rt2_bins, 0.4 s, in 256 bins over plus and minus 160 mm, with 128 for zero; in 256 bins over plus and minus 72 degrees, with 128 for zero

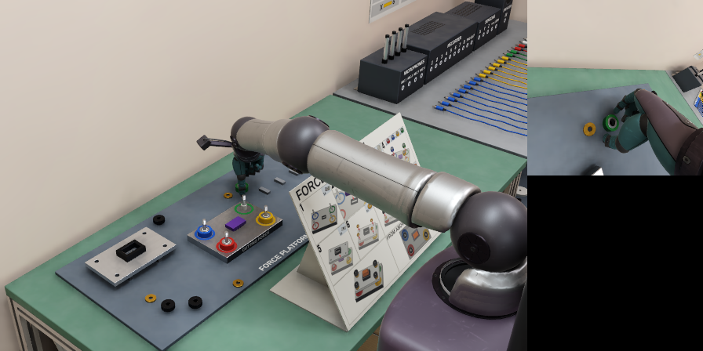R 767 -274 26, 0 0 -100, 64 -77 0, 29, tips 15 16 124, 15 77 126, 7 43 74, -10 40 66, -21 39 60. Base. Camera -164 821 951, 52 -67 -53, -78 -62 1

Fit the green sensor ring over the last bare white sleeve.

0 128 128 128 128 128 128 178 128 128 128 128 128 128 128 128 128 128 128 128 128 128 128 128 128 128
